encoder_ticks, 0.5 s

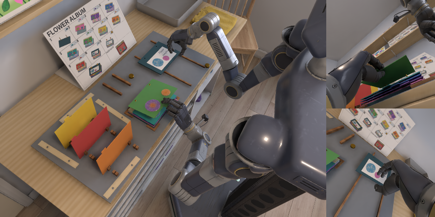R joints 14 27 -3 104 8 -94 -7, 520 -262 129, 0 0 -100, 100 -1 0, 30, tips 15 24 124, 24 69 126, 6 69 126, -10 40 66, -21 40 59. L joints 24 20 -113 64 -105 -100 123, 423 -8 88, 100 -2 -1, -1 -1 -100, 0, tips 15 -41 124, 23 -51 126, 6 -51 125, -10 -43 56, -22 -42 51. Torso joints 601. Base. Camera 161 547 941, 24 -51 -83, -85 -53 7
2211,2352,2009,3234,2138,977,1969,30,15,24,124,24,69,126,6,69,126,-10,40,66,-21,40,59,2319,2270,758,2779,850,905,3450,0,15,-41,124,23,-51,126,6,-51,125,-10,-43,56,-22,-42,51,601,0,0,2048

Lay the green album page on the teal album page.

2207,2353,2006,3231,2146,978,1962,30,15,25,124,24,69,126,6,69,126,-10,40,65,-21,40,60,2315,2267,759,2767,850,900,3459,0,19,-70,110,19,-34,118,5,-37,117,-11,-43,56,-21,-41,51,601,0,0,2048
